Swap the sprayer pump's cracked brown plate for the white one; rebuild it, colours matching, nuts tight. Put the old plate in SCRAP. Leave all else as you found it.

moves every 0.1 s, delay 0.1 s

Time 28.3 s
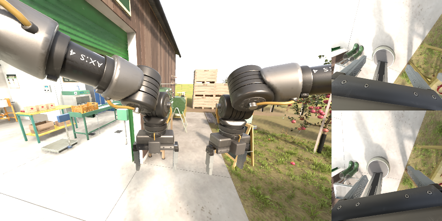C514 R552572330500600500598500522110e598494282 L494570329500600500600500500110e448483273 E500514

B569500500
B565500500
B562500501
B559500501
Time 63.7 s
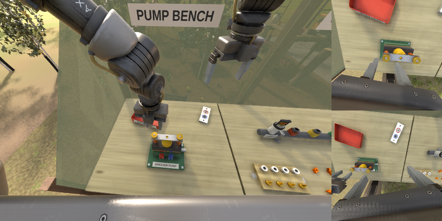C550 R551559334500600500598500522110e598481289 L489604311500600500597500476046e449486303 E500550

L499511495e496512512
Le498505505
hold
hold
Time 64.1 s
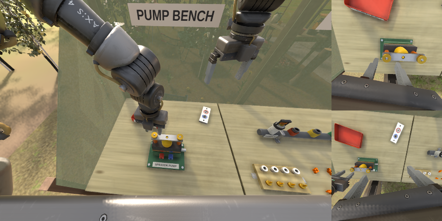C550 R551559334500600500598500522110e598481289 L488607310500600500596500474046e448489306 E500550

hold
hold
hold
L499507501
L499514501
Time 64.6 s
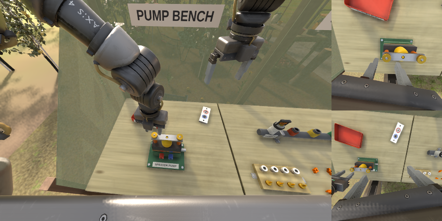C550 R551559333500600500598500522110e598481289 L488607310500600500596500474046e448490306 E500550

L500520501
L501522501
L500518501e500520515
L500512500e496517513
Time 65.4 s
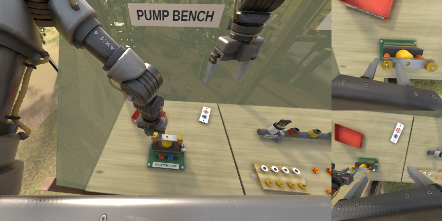C550 R551559334500600500598500522110e598481289 L488618310500600500596500474046e449499314 E500550

L500500500500501500460
L500500500500501500460
L500500500500500500471
L500500500500496500500
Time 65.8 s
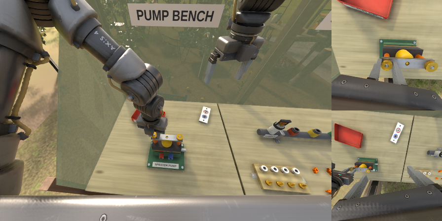C550 R551559334500600500598500522110e598481289 L488618310500600500596500473029e449499314 E500550

L500500500500477500500
L500499500500456500500e497501501
L500499500500444500500
L500499500500443500500e498501502
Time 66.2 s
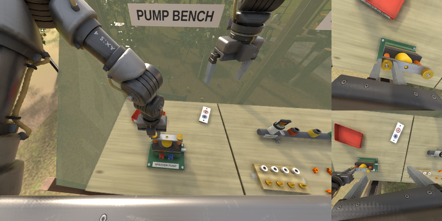C550 R551559333500600500598500522110e598481289 L488618310500600500599500513029e448500314 E500550

L500499500500442500500
L500499500500442500500e498501501
L500499500500442500500
L500499500500442500500
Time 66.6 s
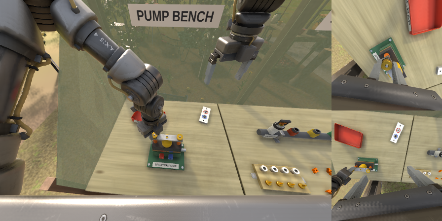C550 R551559334500600500598500522110e598481289 L488618310500600500558500582029e447501315 E500550

L500499500500442500500e498501501
L500499500500441500500
L500499500500442500500
L500499501500443500500e498502501
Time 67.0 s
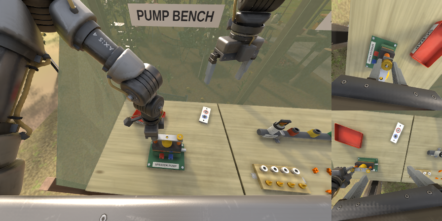C550 R551559334500600500598500522110e598481289 L488618310500600500480500598029e446502316 E500550

L500499501500442500500
L500499501500442500500
L500499501500442500500e499500500
L500499501500443500500
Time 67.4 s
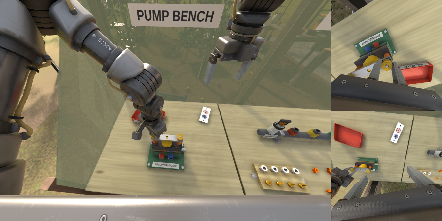C550 R551559334500600500598500522110e598481290 L488618310500600500415500552029e445503317 E500550

L500499501500442500500
L500499501500442500500
L500499501500441501500e499502501
L500499501500442501500
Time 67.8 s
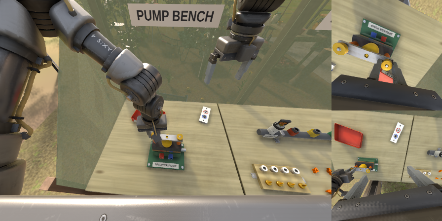C550 R551559334500600500598500522110e598481289 L488618310500600500404500473029e444504318 E500550

L500499501500443500500e500500500
L500499501500442500500
L499499501500441500500
L499499501500441500500e498502501
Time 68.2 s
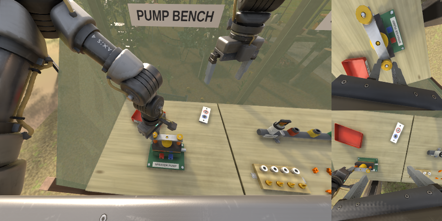C550 R551559334500600500598500522110e598481290 L488618310500600500454500411029e444506318 E500550

L499499501500443500500
L499499500500443500500
L499499500500442500500e499501500
L499499500500446500500
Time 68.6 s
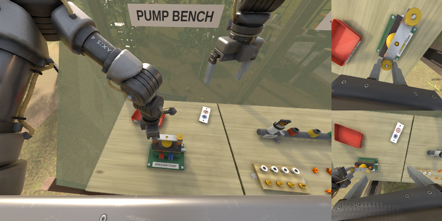C550 R551559334500600500598500522110e598481289 L488618310500600500534500406029e443506319 E500550

L499499500500465500500
hold
hold
hold
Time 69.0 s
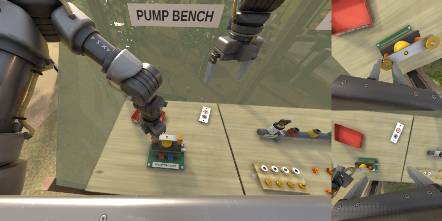C550 R551559334500600500598500522110e598481289 L488618310500600500569500427029e443507319 E500550

L500500500500500500511
hold
hold
hold
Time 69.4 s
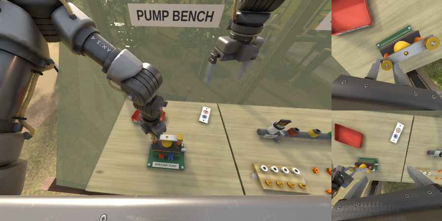C550 R551559334500600500598500522110e598481289 L488618310500600500569500428040e443507319 E500550

L500500500500513500500
L500499500500535500500e501497498
L500499500500552500500
L499500499500558500500
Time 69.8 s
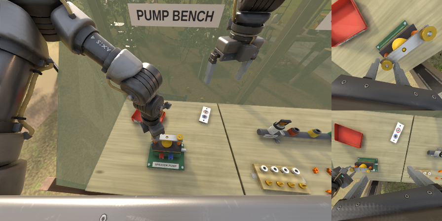C550 R551559334500600500598500522110e598481289 L488618310500600500533500406040e443506319 E500550

L499500500500558500500e503497498
L500500500500559500500
L501500500500560500500
L500500499500559500500e503497498
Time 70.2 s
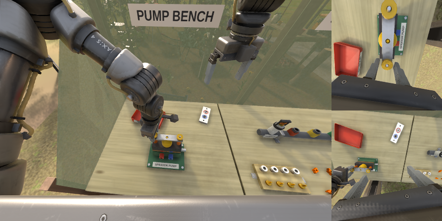C550 R551559334500600500598500522110e598481289 L488618310500600500453500412040e444505318 E500550

L500500500500559500500
L499499500500558500500
L500500500500558500500e503497497
L500500500500559500500
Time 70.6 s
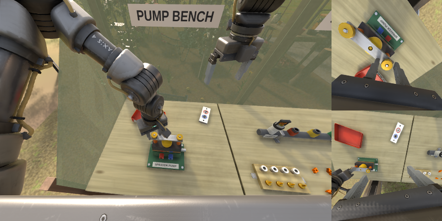C550 R551559334500600500598500522110e598481289 L488618310500600500403500476040e445504317 E500550

L500500500500560500500
L500499500500558500500e502496498
L500500500500559499500
L500500500500558499500e503496497
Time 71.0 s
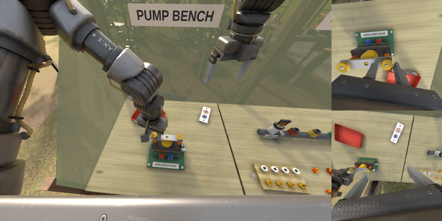C550 R551559334500600500598500522110e598481289 L488618310500600500417500556040e446503316 E500550

L500500500500560500500
L500499500501559500500
L500500499500559500500e502498498
L499500500500558500500
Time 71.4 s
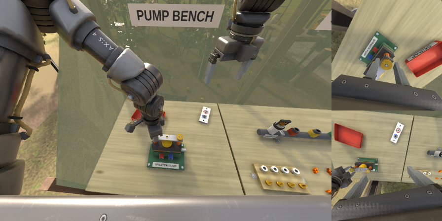C550 R551559334500600500598500522110e598481289 L488618310500600500486500599040e447502316 E500550

L500500500500559500500e502497498
L500499500500559500500
L500500500500559500500e503497498
L500500500500559500500
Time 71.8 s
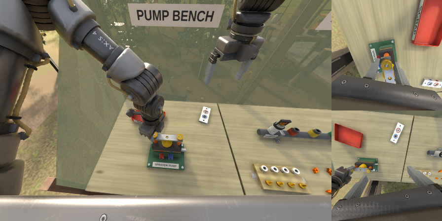C550 R551559334500600500598500522110e598481289 L488618310500600500564500577040e448501315 E500550

L500500500500559500500e503497498
L500500499500560500500
L500500500500547500500
L500500500500524500500
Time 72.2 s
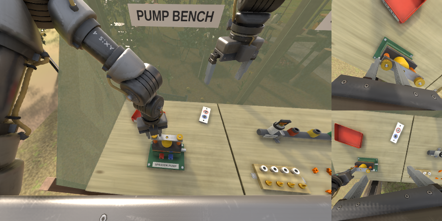C550 R551559334500600500598500522110e598481290 L488618310500600500600500509040e448500314 E500550

hold
hold
hold
L499500500500500500461
hold
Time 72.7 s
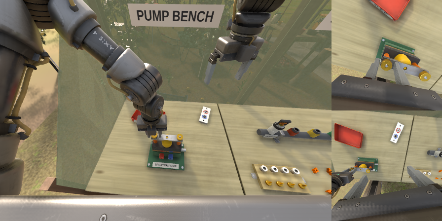C550 R551559334500600500598500522110e598481289 L488618310500600500600500503040e448500314 E500550

hold
hold
L500500499500487500500e502499498
L500500499500465500500
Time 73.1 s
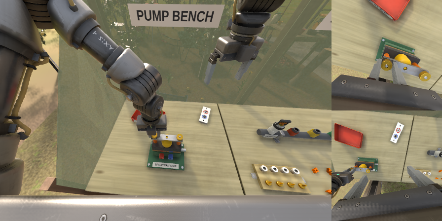C550 R551559334500600500598500522110e598481289 L488618310500600500600500504029e448500314 E500550

L500500499499448500500
L500500500499442500500e499502502
L500500500500442500500
L500500500500441500500
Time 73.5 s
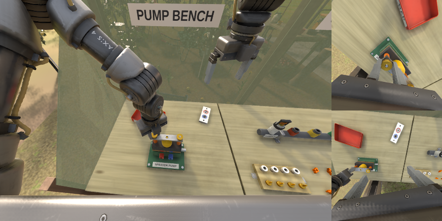C550 R551559334500600500598500522110e598481289 L488618310500600500573500569029e448501315 E500550

L500500500500441500500e498503501
L500500500500441500500
L501500500500441500500
L501500500500441500500e498503503
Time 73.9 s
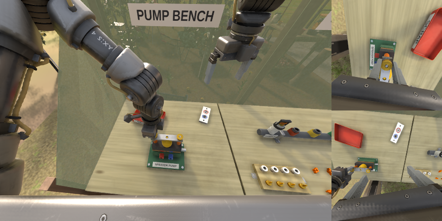C550 R551559334500600500598500522110e598481289 L488617310500600500497500600029e446502316 E500550

L501500501500441500500
L501500501500441500500e499501501
L500500501500441500500
L500500501500442500500e498501501
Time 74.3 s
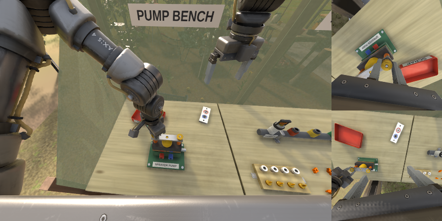C550 R551559334500600500598500522110e598481290 L488617310500600500424500565029e446503316 E500550

L500500501500441500500
L500500501500440500500e498502502
L500500501500441500500
L500500501500441500500e498502501
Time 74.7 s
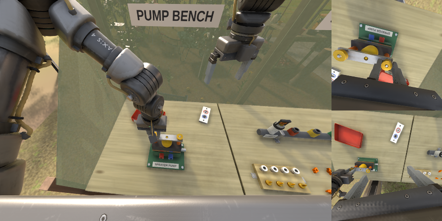C550 R551559334500600500598500522110e598481290 L488618310500600500401500487029e445504317 E500550

L500500501500441500500
L499500501500442500500
L499500501500441500500e498502502
L499500501500441500500
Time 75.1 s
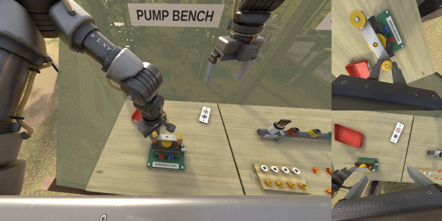C550 R551559334500600500598500522110e598481289 L488617310500600500443500418029e444505318 E500550

L499500501500441500500
L499500501500441500500e498503501
L499500501500441501500
L499500500500442501500e500502501
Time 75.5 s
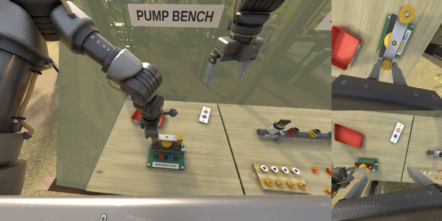C550 R551559334500600500598500522110e598481289 L488618310500600500523500403029e443506319 E500550

L499500500500454500500
L499500500500476500500
hold
L499500500500499500500
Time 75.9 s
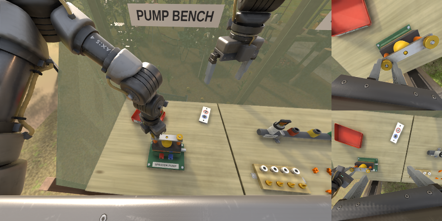C550 R551559334500600500598500522110e598481289 L488617310500600500569500427029e442507319 E500550

hold
hold
L499500500500501500510
hold
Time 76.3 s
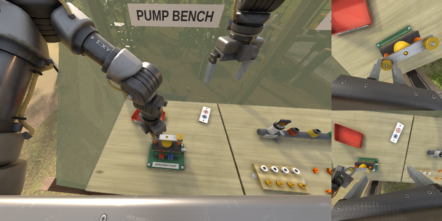C550 R551559334500600500598500522110e598481289 L488617310500600500569500428029e442507319 E500550

hold
L500500499500500500500
L500500499500504500500
L500500500500523500500e503496498
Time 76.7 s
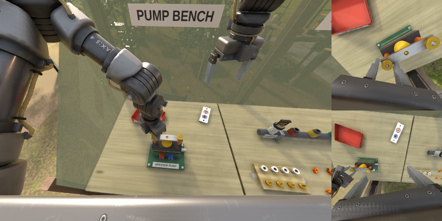C550 R551559334500600500598500522110e598481289 L488618310500600500568500426039e442507319 E500550

L500500500500545500500
L500499500500557500500
L500500500500559500500e502497498
L500500500500559500500
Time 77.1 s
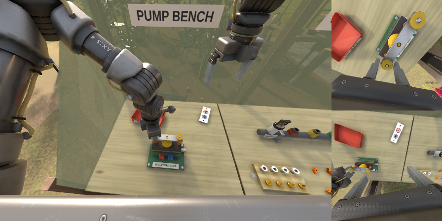C550 R551559334500600500598500522110e598481289 L488618310500600500502500400039e443506318 E500550

L500500500500558500500
L500499500500559500500e502496497
L500500500500559500500
L500500499500559500500
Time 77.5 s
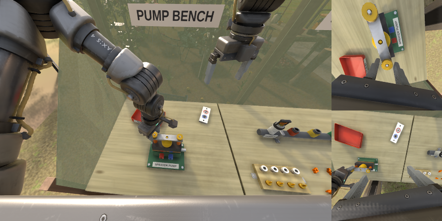C550 R551559334500600500598500522110e598481289 L488617310500600500428500431039e444504317 E500550

L500500500500559500500e502497499
L500500500500559499500
L500500500500559499500e503495497
L500500499500559500500
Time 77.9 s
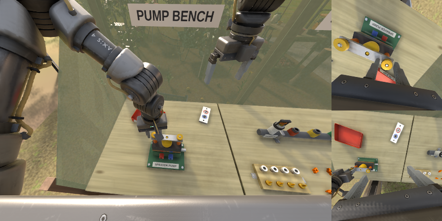C550 R551559334500600500598500522110e598481289 L488618310500600500400500507039e445503317 E500550

L500499500501559500500
L500500500500559500500e501498498
L500500500500559500500
L500500500500558500500
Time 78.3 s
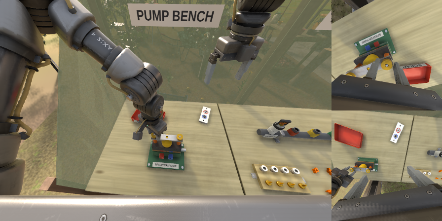C550 R551559334500600500598500522110e598481289 L488617310500600500438500579039e446502316 E500550

L500499500500559500500e502496498
L499500500500559500500
L500500500500559500500e503496497
L500500500500560500500
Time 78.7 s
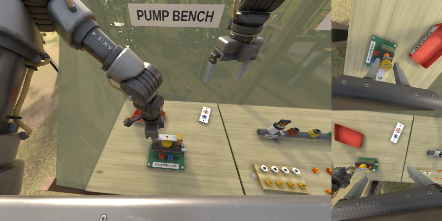C550 R551559334500600500598500522110e598481289 L488617310500600500517500599039e447501315 E500550

L500499500500560500500
L500500500500558500500e503497498
L500500500500558500500
L500500500500559500500
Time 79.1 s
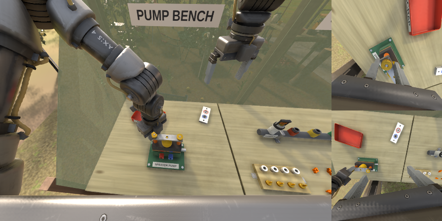C550 R551559334500600500598500522110e598481289 L488617310500600500585500553039e448500314 E500550

L500500499500555500500e502497498
L500500500500535500500
L500500500500515500500
hold
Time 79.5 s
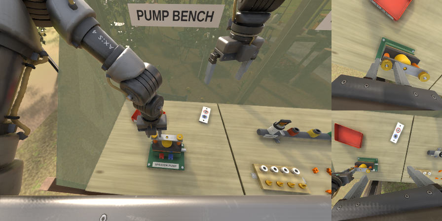C550 R551559334500600500598500522110e598481289 L488617310500600500600500503039e448499314 E500550

hold
L499500500500499500461
hold
hold
hold
